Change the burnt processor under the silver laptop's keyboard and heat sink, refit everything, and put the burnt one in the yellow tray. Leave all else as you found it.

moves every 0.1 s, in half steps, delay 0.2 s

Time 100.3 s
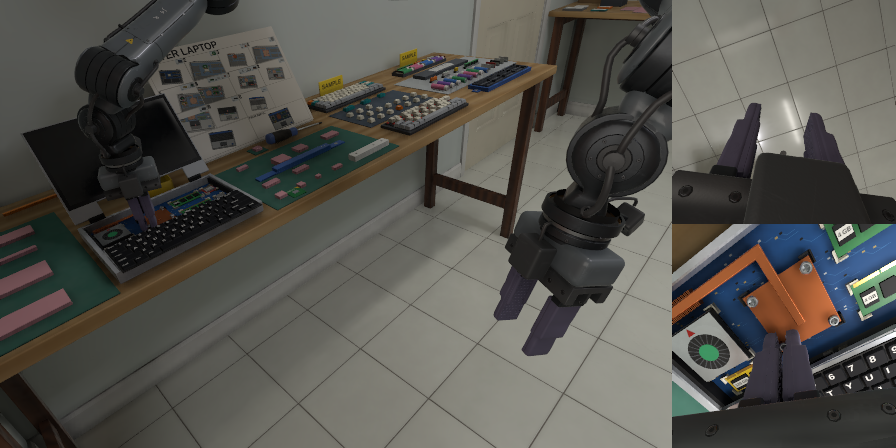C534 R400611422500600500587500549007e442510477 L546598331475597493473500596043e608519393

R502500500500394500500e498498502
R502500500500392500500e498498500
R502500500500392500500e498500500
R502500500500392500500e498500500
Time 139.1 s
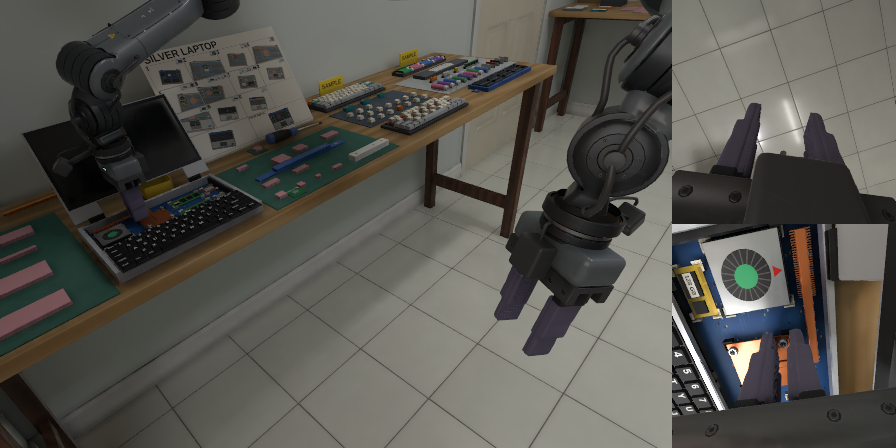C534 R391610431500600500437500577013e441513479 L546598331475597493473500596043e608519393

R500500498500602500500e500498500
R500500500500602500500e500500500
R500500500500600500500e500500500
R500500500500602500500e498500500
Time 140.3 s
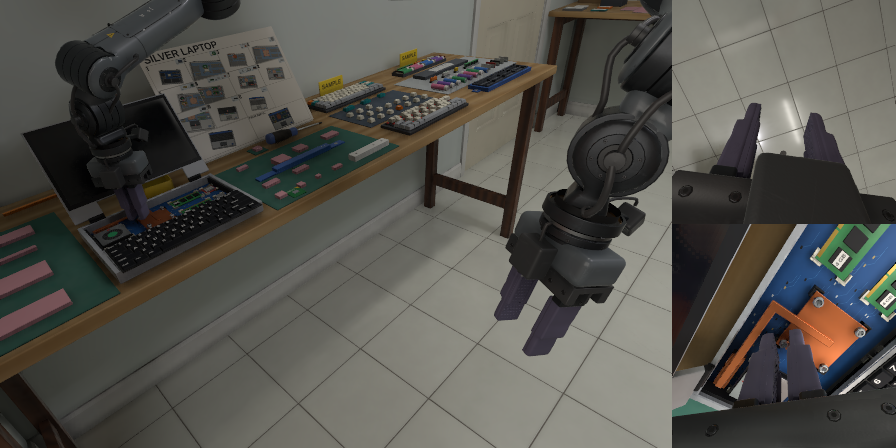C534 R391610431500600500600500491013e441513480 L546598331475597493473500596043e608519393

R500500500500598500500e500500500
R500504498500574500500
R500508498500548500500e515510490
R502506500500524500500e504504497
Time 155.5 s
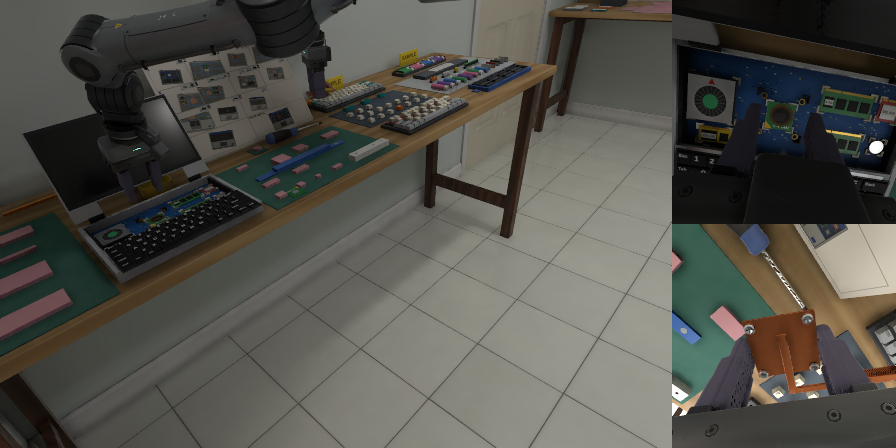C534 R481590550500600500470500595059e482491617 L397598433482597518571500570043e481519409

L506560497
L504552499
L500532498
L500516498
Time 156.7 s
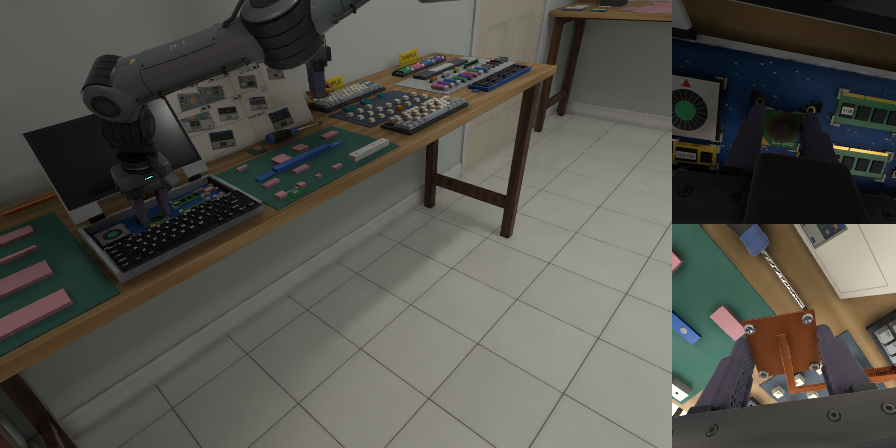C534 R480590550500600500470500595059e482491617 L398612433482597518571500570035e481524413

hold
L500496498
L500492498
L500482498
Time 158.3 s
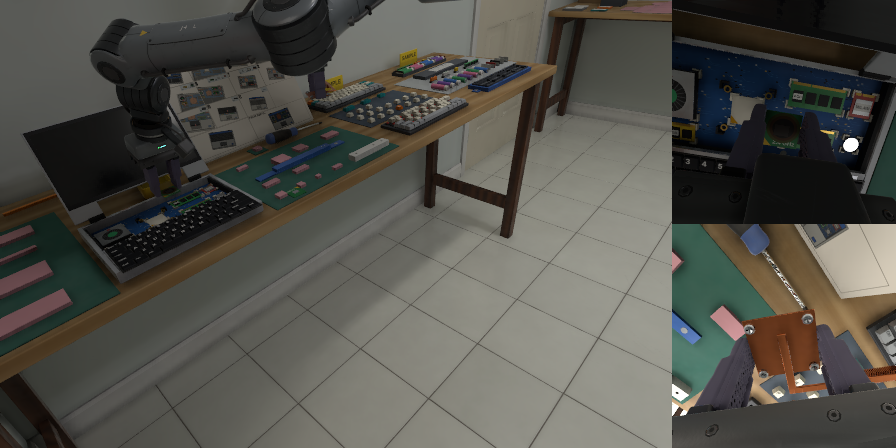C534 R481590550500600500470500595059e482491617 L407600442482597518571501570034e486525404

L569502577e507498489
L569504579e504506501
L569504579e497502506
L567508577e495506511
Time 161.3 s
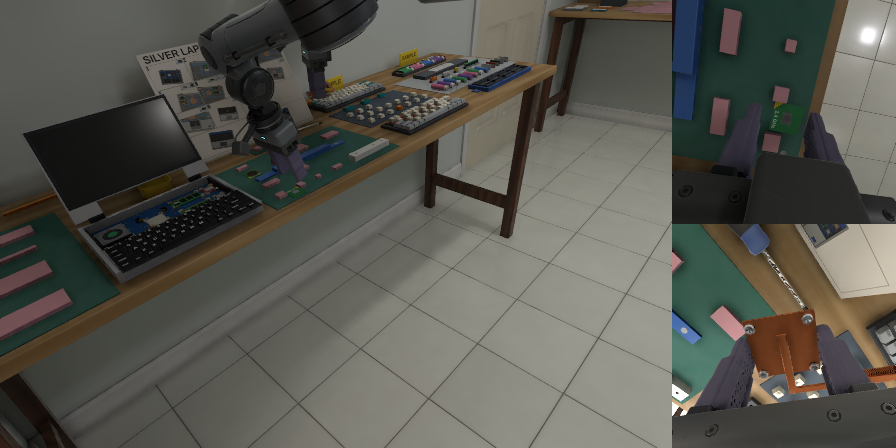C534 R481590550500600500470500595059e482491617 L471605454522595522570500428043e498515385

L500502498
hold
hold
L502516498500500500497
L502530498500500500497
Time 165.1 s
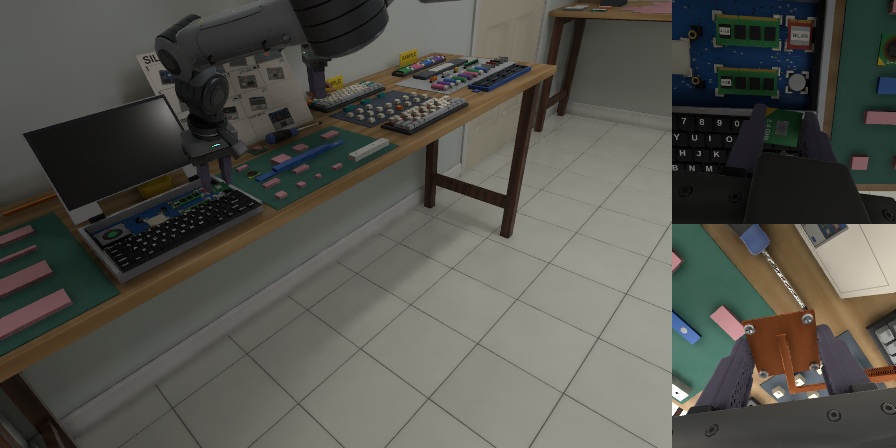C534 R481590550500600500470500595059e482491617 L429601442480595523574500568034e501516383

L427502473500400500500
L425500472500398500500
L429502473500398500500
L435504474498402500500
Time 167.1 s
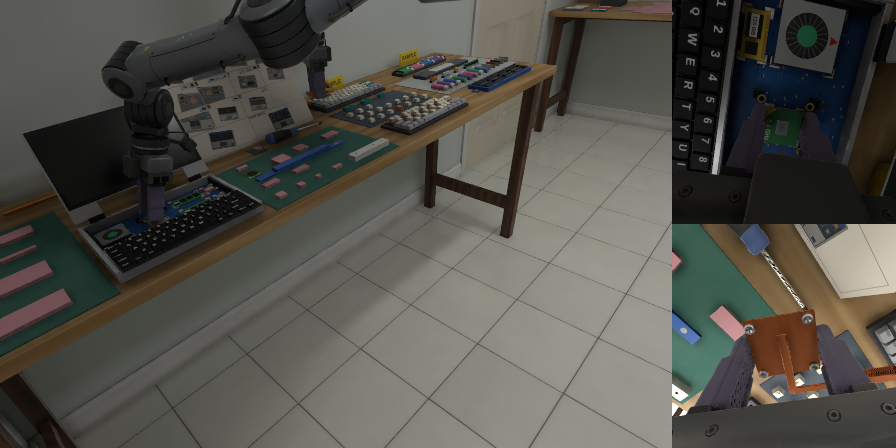C534 R481590550500600500470500595059e482491617 L398610429478595478429500571034e480525416

L500504500
L500506500500500498507
hold
L500504498500500500500
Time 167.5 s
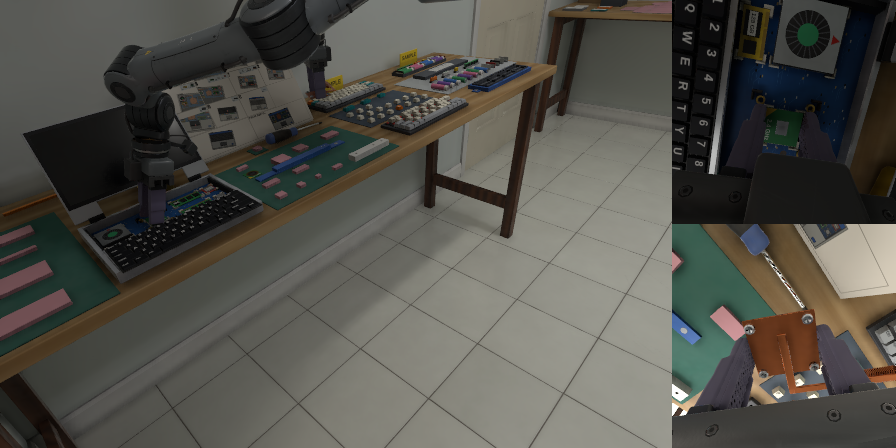C534 R481590550500600500470500595059e482491617 L398611429478595478429500571034e480525416

hold
L500504500
hold
L500498500
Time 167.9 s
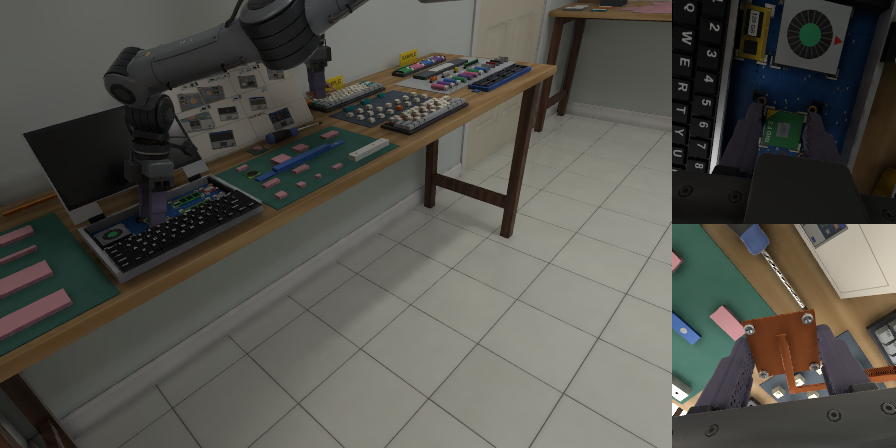C534 R481590550500600500470500595059e482491617 L398612429478595478429500571041e480526417

L500492500
L500482500
L498470500
L498460500e495478489
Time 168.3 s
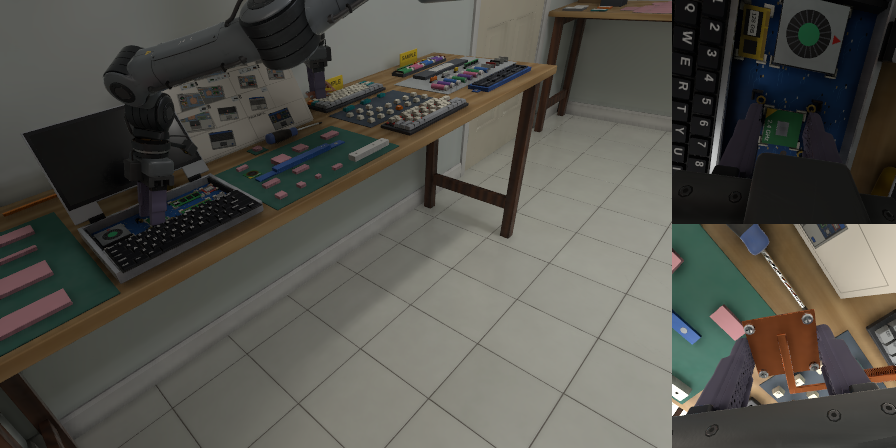C534 R481590550500600500470500595059e482491617 L398611429478595478429500571041e480525417

L500456500
L500458500
L500474500
hold
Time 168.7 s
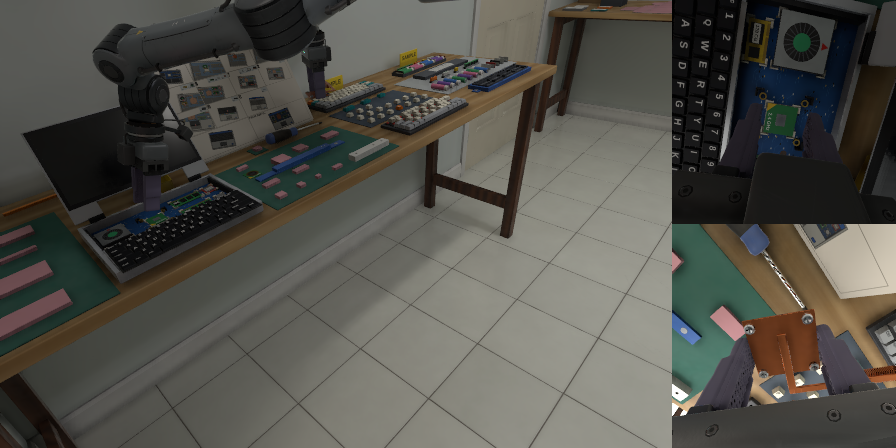C534 R480590550500600500470500595059e482491617 L398602429478595478429500571041e479522414

hold
hold
hold
B500500505
B500500513
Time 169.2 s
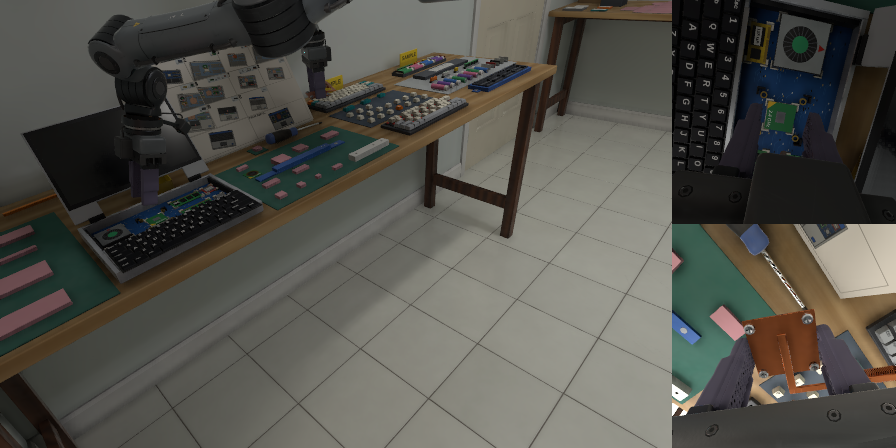C534 R481590550500600500470500595059e482491617 L398600429478595478429500571041e479520414

B500499522
B500499531
B500499539
B501499547
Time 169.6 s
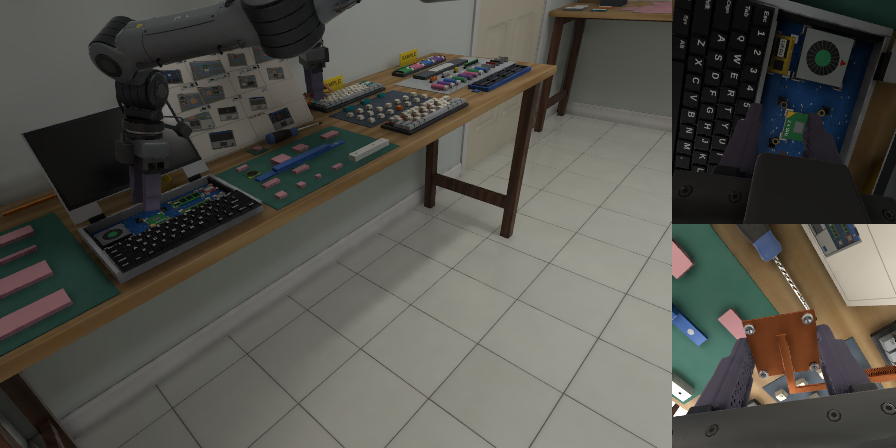C534 R479590546500600500465500594059e478491614 L402600421479595477426500567041e482520411

B501499554
B500498561
B500498566
B500498570
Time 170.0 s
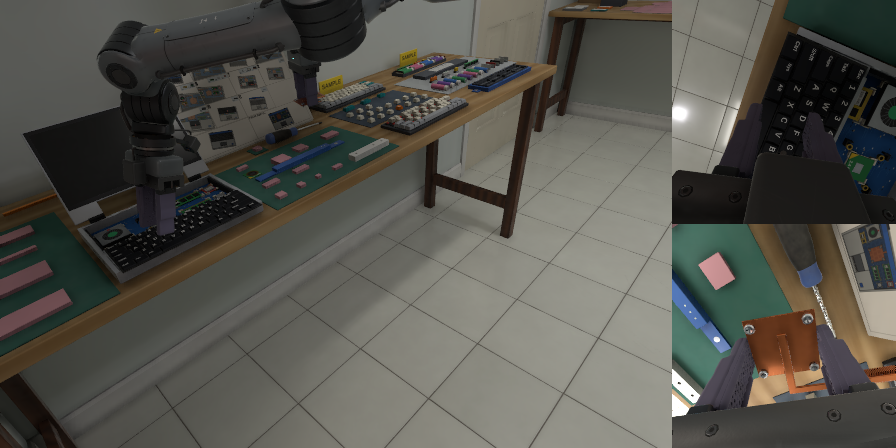C534 R473590533500600500451500587059e464491601 L417600398483595474416500555041e497520401

B501498574
B501498577
B501498578
B500498579
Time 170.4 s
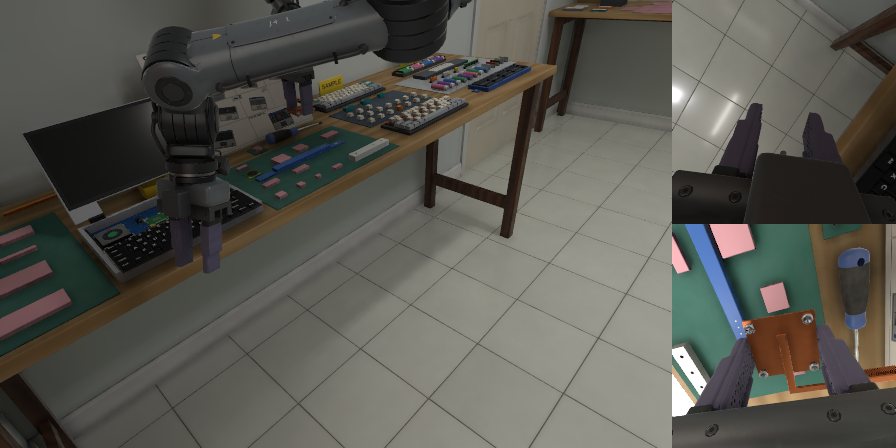C534 R470590514500600500433500574059e446491578 L446600370489595471406500535041e522520390

B500498578
B500498577
B501498574
B501498571
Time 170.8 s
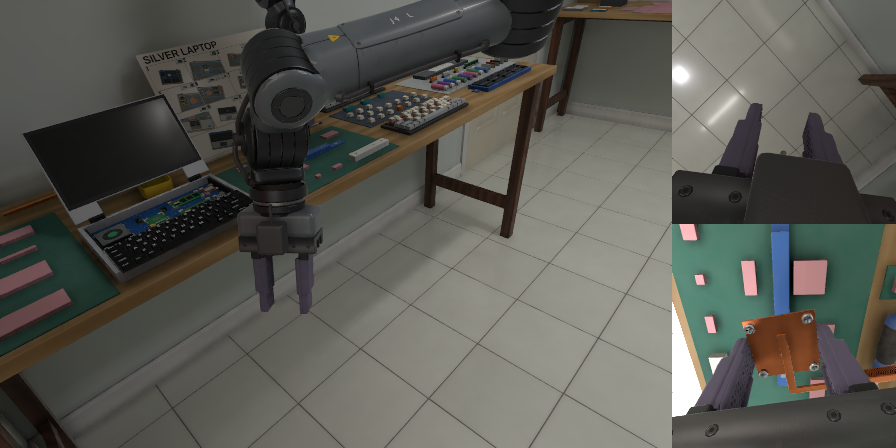C534 R472590492500600500417500556059e432491549 L483600346497595469401500511041e552520385

B500498566
B500498560
B501498554
B501499547
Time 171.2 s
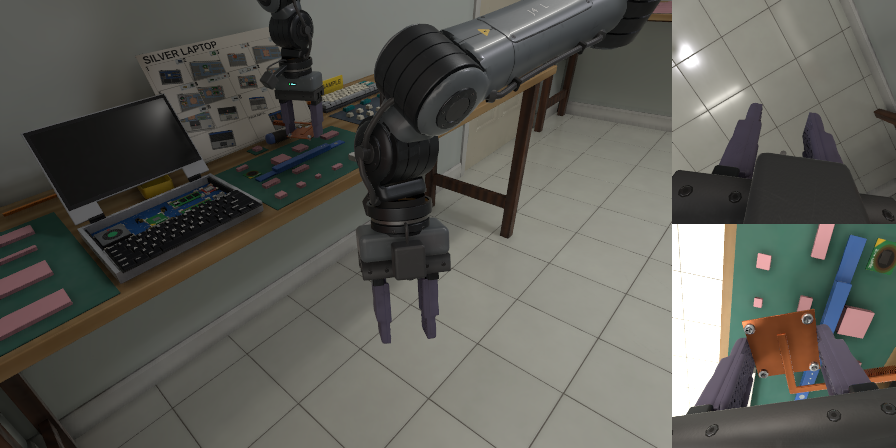C534 R477590474500600500407500537059e426491520 L520600334503595469401500490041e579520387

B500499539
B500499531
B500500523
B500500513
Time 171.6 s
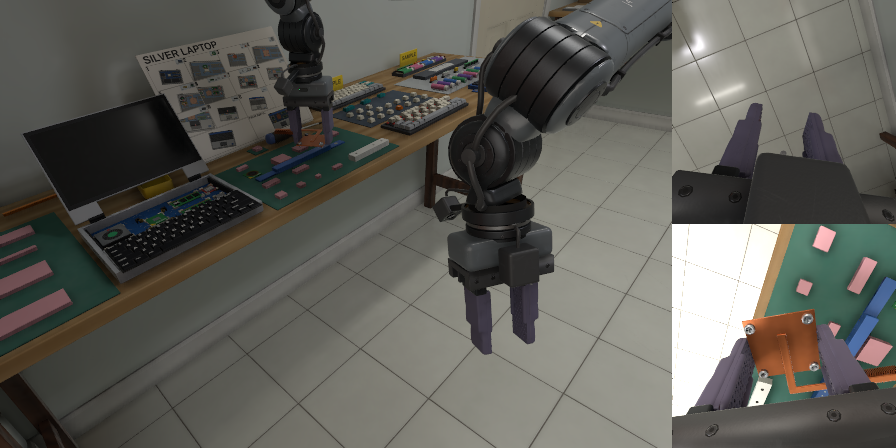C534 R483590463500600500403500524059e426491500 L544600330508595470403500476041e597520391

hold
hold
hold
hold
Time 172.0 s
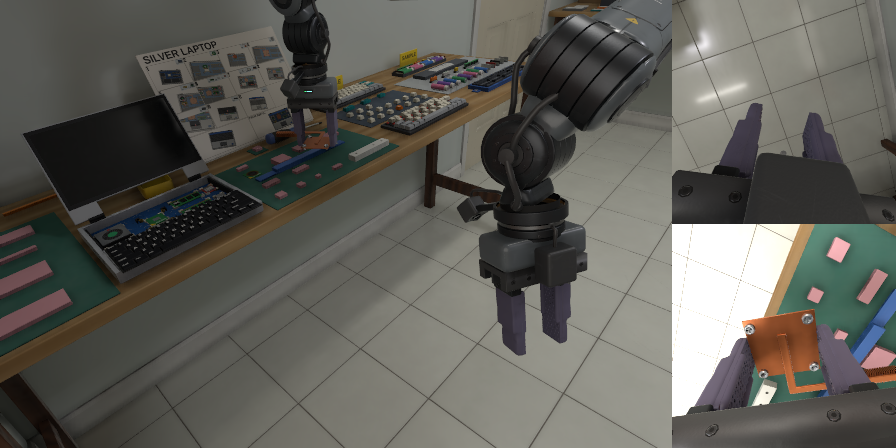C534 R484590461500600500402500520059e427491494 L550600330509595470404500473041e603520393

R496500498500498500500
R477502493500490500500
R453504488500478500500
R432506481500468500500
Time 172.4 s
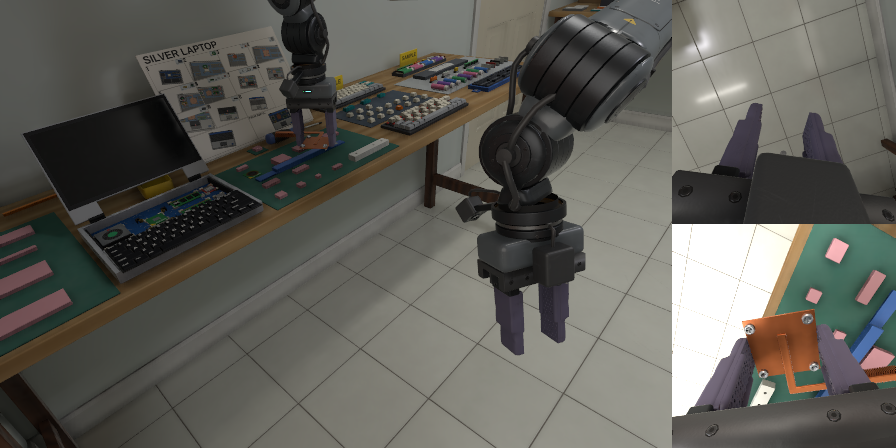C534 R483590460500600500402500518059e427491495 L550600330509595470404500473041e602520393

R418508476500464500500
R412510475500462500500
R414510475500460500500
R414510475500460500500
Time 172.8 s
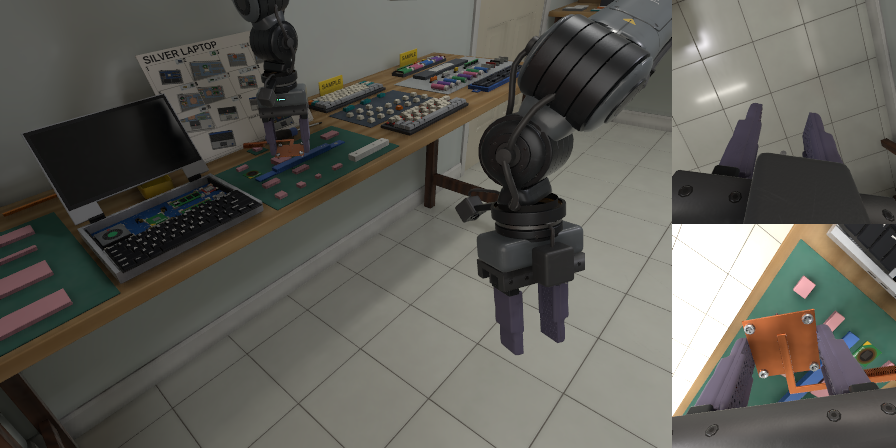C534 R468592456500600500400500494059e423490502 L550600330509595470404500473041e602520393

R414510475500460502500e497490512
R412508475500458502500e497488508
R415508473500458500500e498492504
R414510475500462500500e501492496
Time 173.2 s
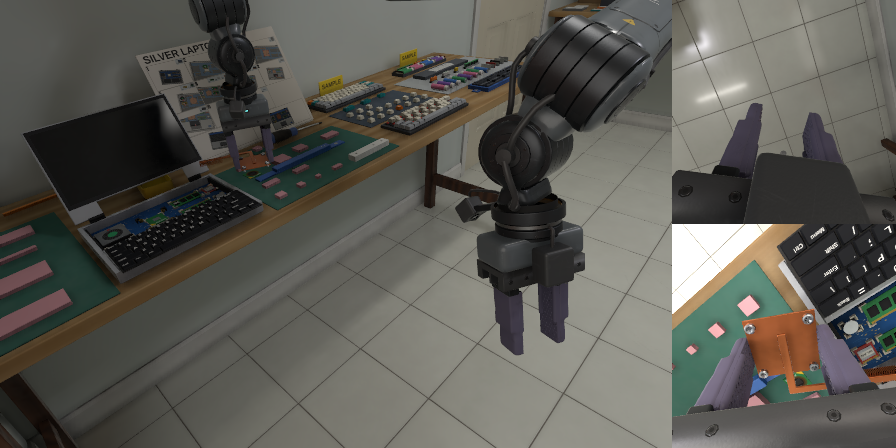C534 R448594450500600500407500464059e421488507 L550600330509595470404500473041e602521393

R415510473500464502500
R417510471500470502500
R421514472500476500500
R423516472500482500500
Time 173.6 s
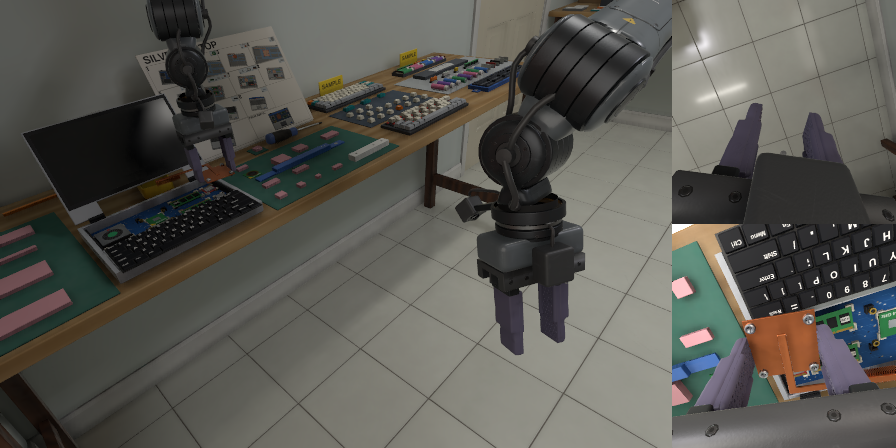C534 R429596444500600500421500439059e422487506 L550600330509595470404500473041e602520393

R425514468498490502500
R428516467498496502500e514530468
R429518469500498500500e519538458
R439516474
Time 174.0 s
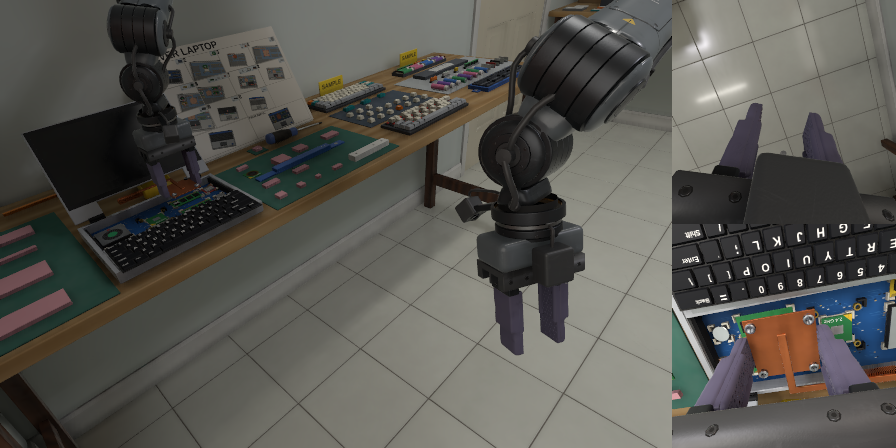C534 R412600437500600500428500430059e424490500 L550600330509595470404500473041e602520393

R450512478
R471506486
hold
hold
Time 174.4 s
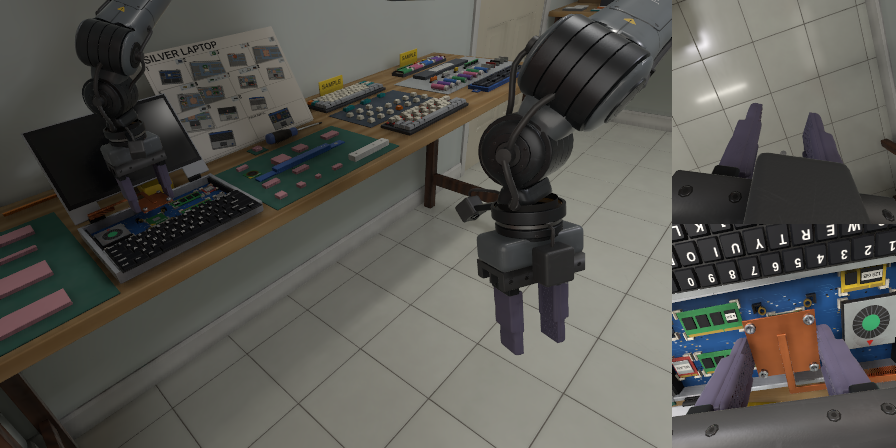C534 R400603431501600500429501430059e429497490 L550600330509595470404500473041e602521393

hold
R500510498
R500520498
R502524500
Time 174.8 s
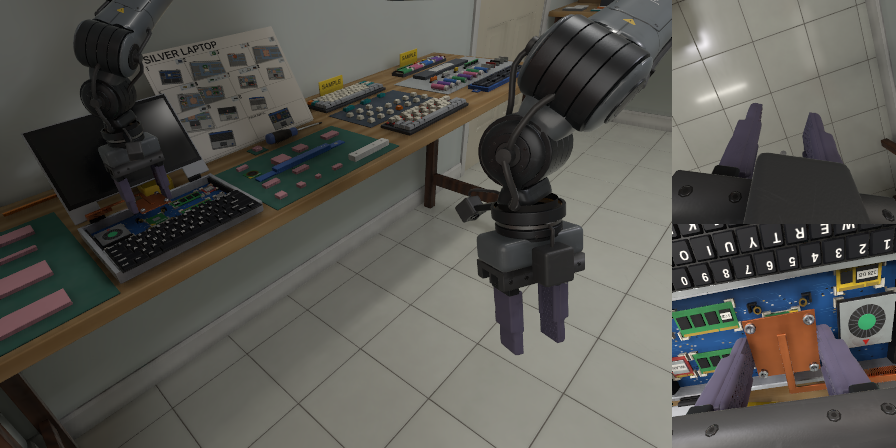C534 R400603431500600500429500430059e430497489 L550600330509595470404500473041e602521393

R500522500
R500514500
R500506498
hold
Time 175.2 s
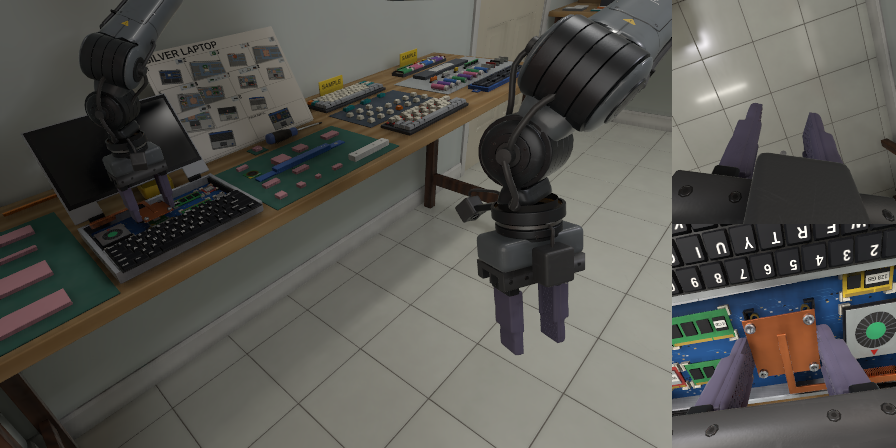C534 R400608431501600500429500430059e431501488 L550600330509595470404500473041e602521393

hold
hold
R500504500
R500510500
R500510500
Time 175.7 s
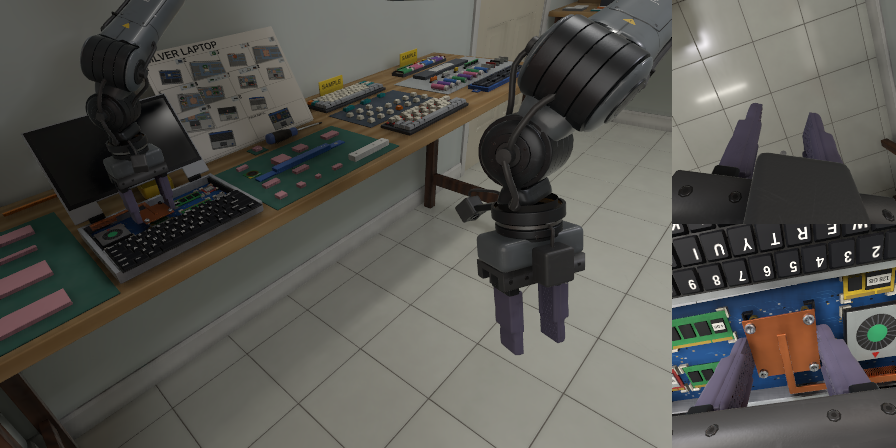C534 R400609430500600500429500430059e432501487 L550600330509595470404500473041e602521393

R500508500
R500506502
R500504502
R500504500
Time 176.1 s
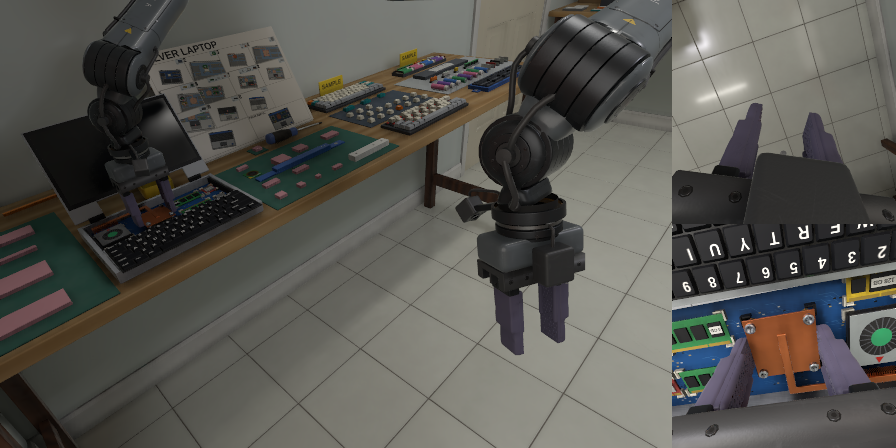C534 R400611431501600500429500430059e432503487 L550600330509595470404500473041e602521393

R500504498
hold
hold
hold
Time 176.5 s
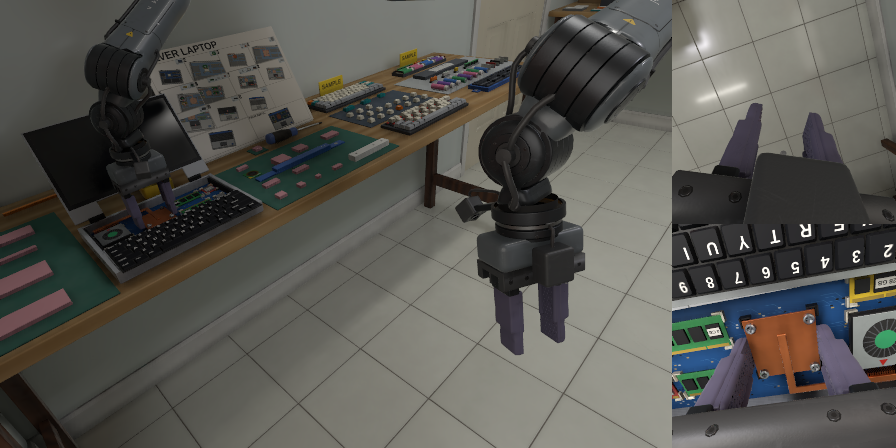C534 R400612431500600500429500430059e433504487 L550600330509595470404500473041e602521393

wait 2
R498502500
R498504500500500500510
R500504502500500500509
hold
R500502500
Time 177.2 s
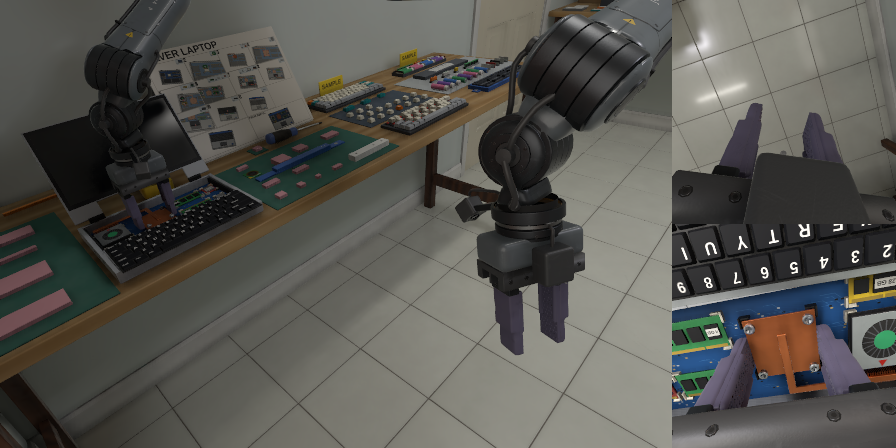C534 R400612431500600500429500430059e433504486 L550600330509595470404500473041e602521393

hold
hold
R500498502500498500497
R499484504500496500500
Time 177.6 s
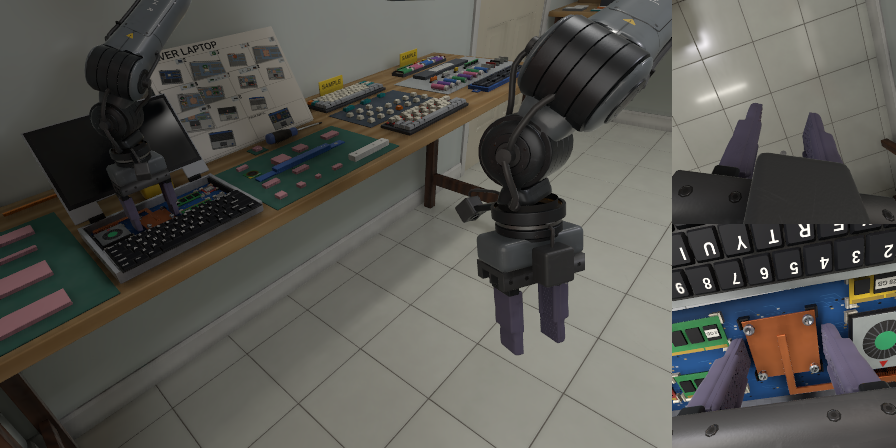C534 R400613431500600500429500430068e433504486 L550600330509595470404500473041e602521393

R499472506500494500483
R498480512500482500500
R501494520500472500480
R503500525500468500500
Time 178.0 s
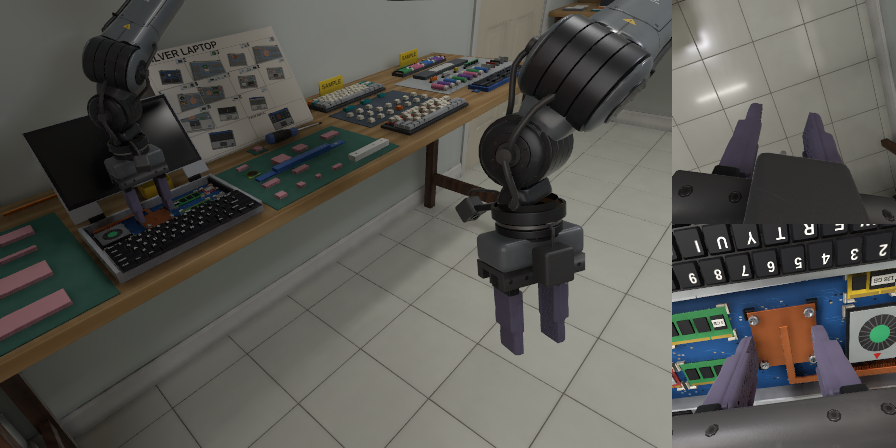C534 R400609432500600500432500426048e431501488 L550600330509595470404500473041e602521393

R501502524500468500480
R499500520500470500500
R502500518500474500500
R500500512500482500500
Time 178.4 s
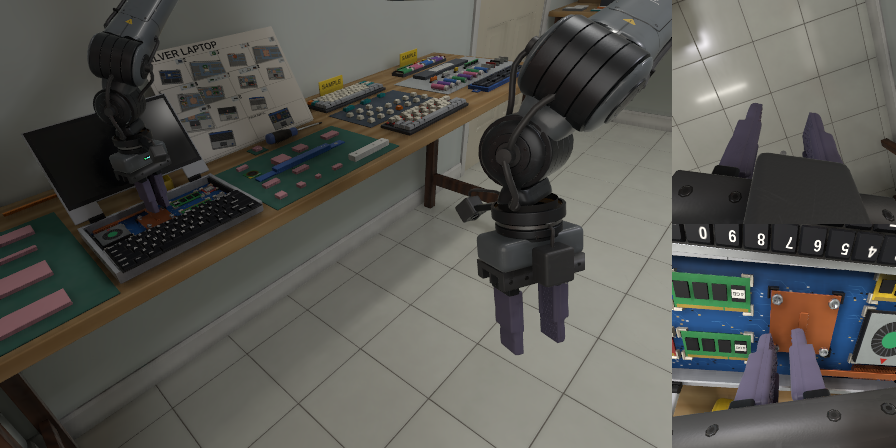C534 R400609437500600500452500412014e428498493 L550600330509595470404500473041e602521393

R499500508500492500500
hold
hold
hold
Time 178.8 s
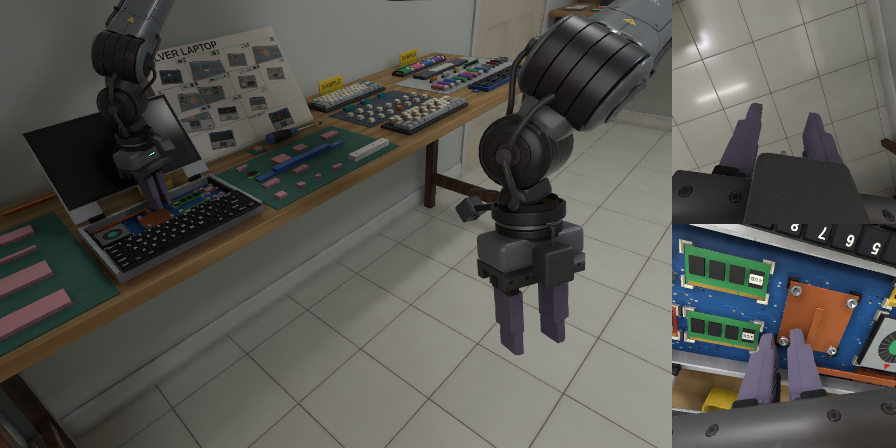C534 R400609439500600500462500407014e426496495 L550600330509595470404500473041e602521393

R502510498
R502518500500500500486
R502512500
hold
hold
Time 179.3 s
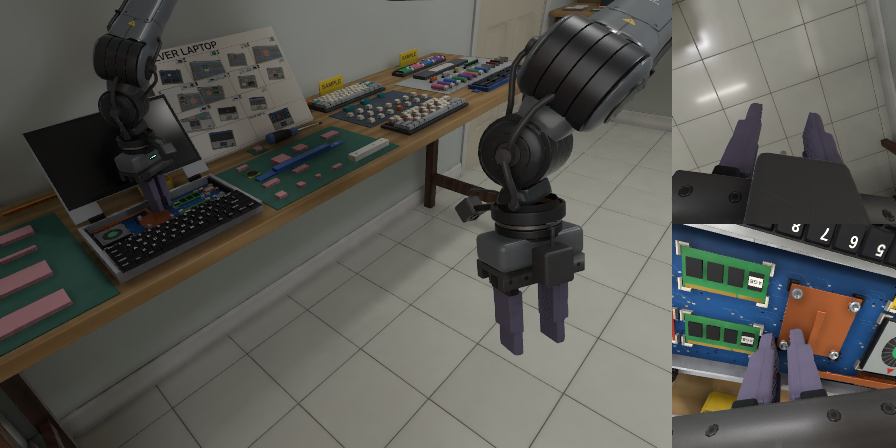C534 R400611439500600500462500407014e427497495 L550600330509595470404500473041e602521393

R498500500
hold
R498500500500508500500
R498500500502546500500
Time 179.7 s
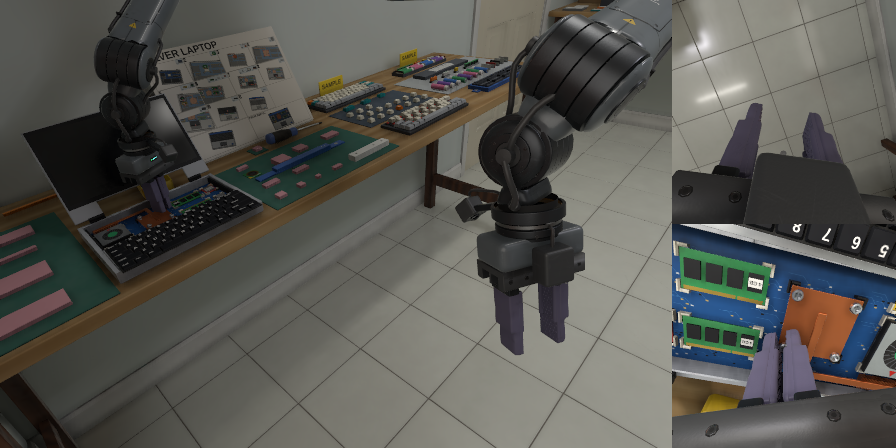C534 R400611439500600500462500407008e427497495 L550600330509595470404500473041e602521393

R498500500500586500500
R498500500500604500500
R500500500500608500500
R500500500500608500500
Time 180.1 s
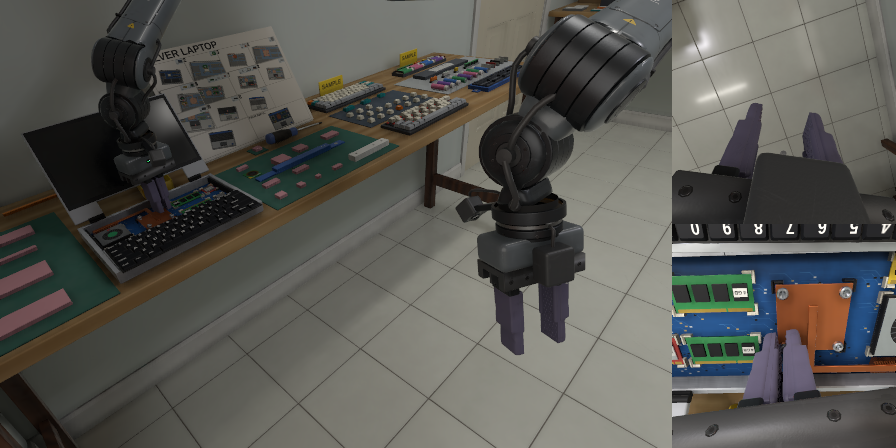C534 R400611439500600500433500426008e427500496 L550600330509595470404500473041e602521393

R500500500500608500500
R500500500500608500500
R502500500500608500500
R502500500500608500500
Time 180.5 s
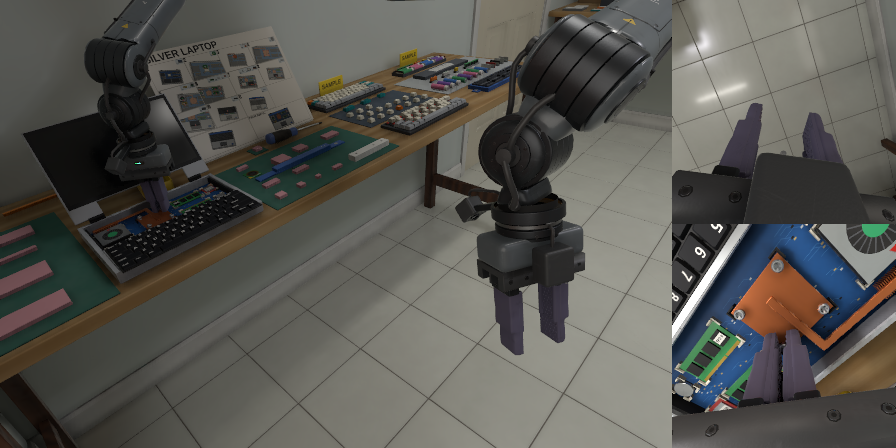C534 R400611439500600500400500500008e426505498 L550600330509595470404500473041e602521393

R502500500500608498500
R502500500500608498500
R504500501500608500500
R504500501500606500500
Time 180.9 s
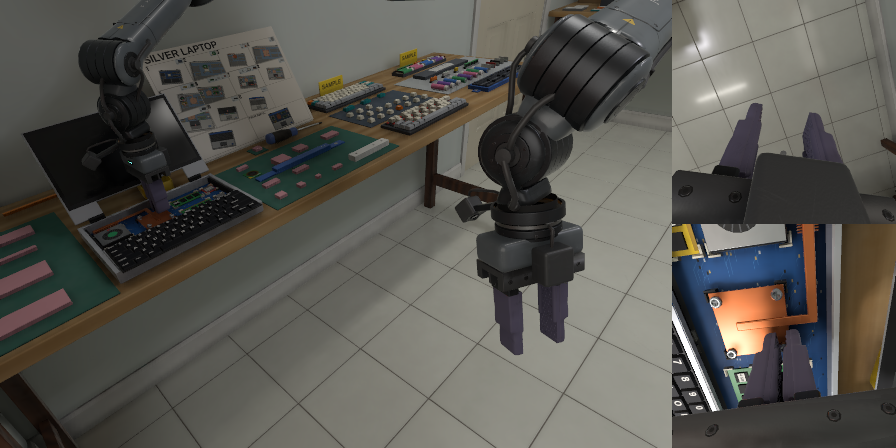C534 R400611439500600500433500574008e427509499 L550600330509595470404500473041e602521393

R504500499500606500500
R504500499500608498500
R504500499498608498500
R504500499498608500500
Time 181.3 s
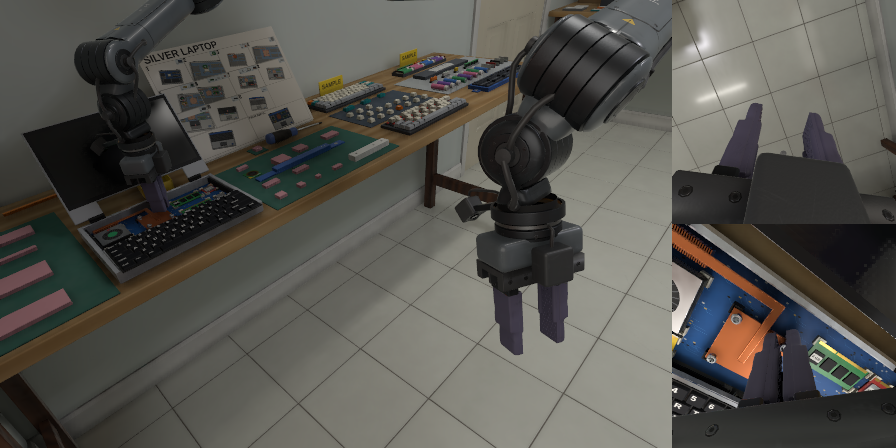C534 R399611439499600500510500600008e427514500 L550600330509595470404500473041e602521393

R504500497500608500500e504508501
R502500496500608500500
R502500496500606500500
R502500496498606500500
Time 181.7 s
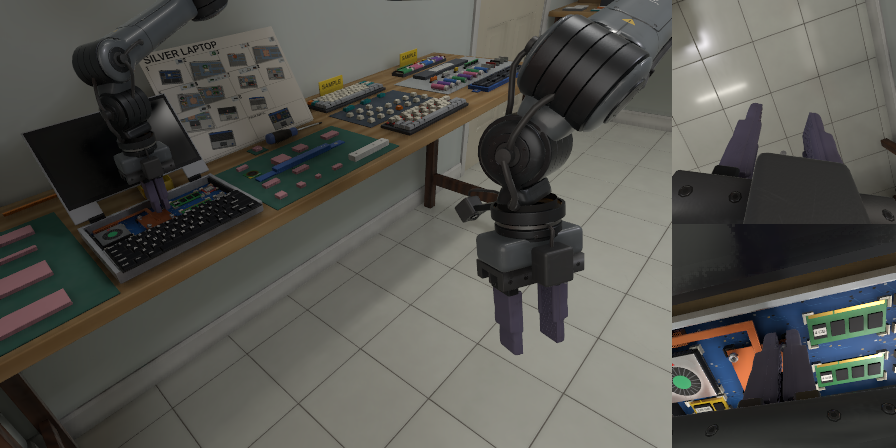C534 R400611439500600500581500559008e428517501 L550600330509595470404500473041e602520393

R502500496498608500500
R501500496498608500500
R501500496498608500500
R501500496498608500500
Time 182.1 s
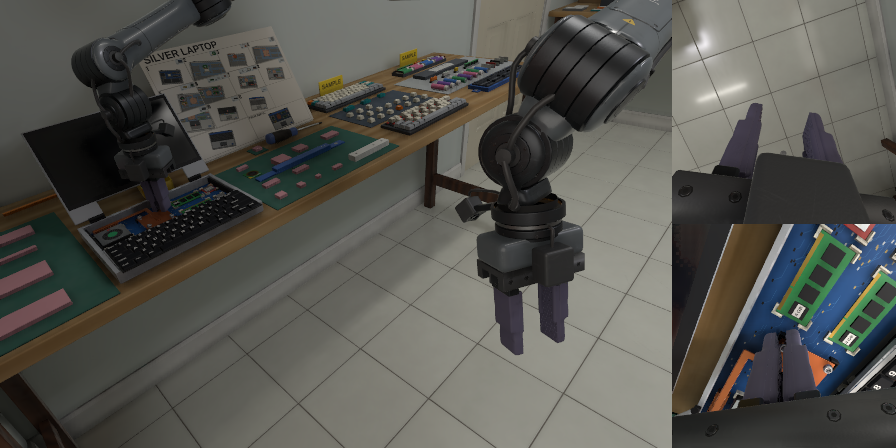C534 R400611440500600500598500480008e429520502 L550600330509595470404500473041e602520393

R501500496500600500510
R499500496500562500505
R499500496498520500500
hold
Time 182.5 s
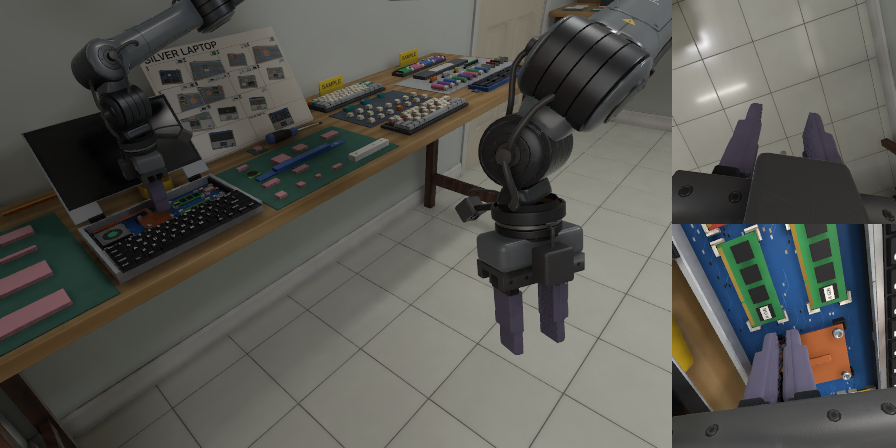C534 R400611439500600501553501415008e430523502 L550600330509595470404500473041e602520393

R500498500500496500500
R500496502500484500500
R500494500500464500500
R500494500500432500500
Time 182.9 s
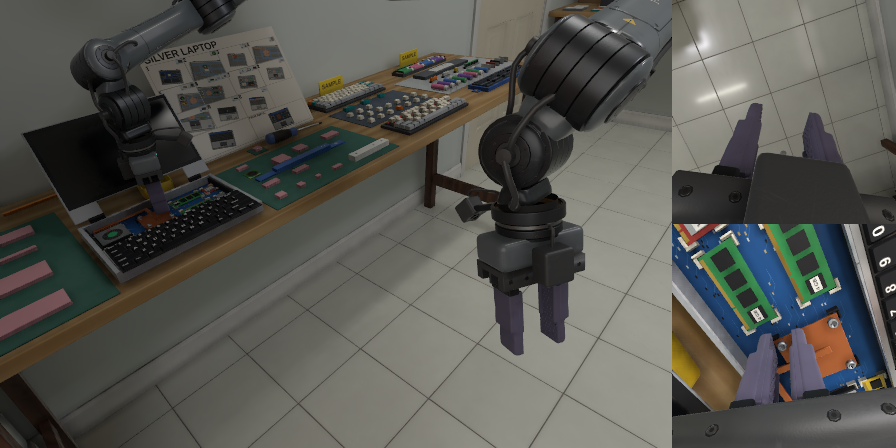C534 R400611439500600500546500411013e430523502 L550600330509595470404500473041e602520393

R500498500500406500500
R500500500500396500500e492480497
R500500500500394500500
R500498500500392500500
